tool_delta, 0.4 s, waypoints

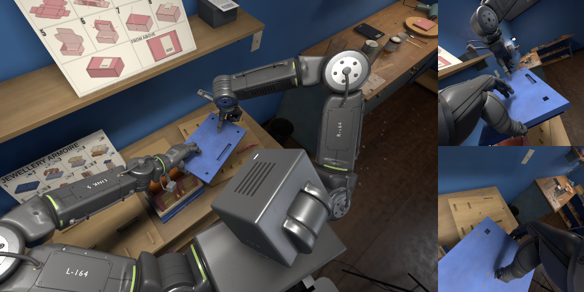R 43 634 487, -16 95 -28, 52 32 79, 64, tips 12 1 104, 20 77 105, 5 78 105, -8 34 55, -18 32 50. L -62 636 334, 43 89 16, -42 35 -84, 62, tips 11 1 104, 20 -73 106, 5 -74 105, -8 -33 55, -18 -33 50. Base. Camera 1069, 3 85 53, 100 -4 0

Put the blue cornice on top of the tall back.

R553460532502495485486t500500500i499479499m499481497r500500500l500500500 L476524493505495488485t504464495i500500500m500501500r500500500l500500500 B500500500
